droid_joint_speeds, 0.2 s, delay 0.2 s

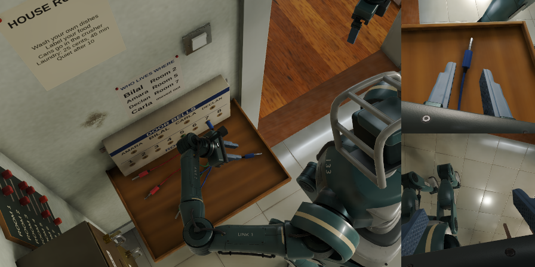R joints 22 139 12 107 -32 106 -159, 247 -335 437, 0 0 -100, 0 -100 0, 110. L joints 82 35 -95 86 -50 77 -92, 409 66 74, -49 -51 -71, -73 69 1, 32. Torso joints 306. Base. Camera 108 535 1536, 28 -29 -92, -82 -57 -7

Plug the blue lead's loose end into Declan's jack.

[0.00, 0.00, 0.00, 0.00, 0.00, 0.00, 0.00, 0.00, -0.16, -0.17, -0.08, 0.12, -0.15, -0.23, 0.10, 0.71, 0.000, 0.000, 0.000, 0.00]
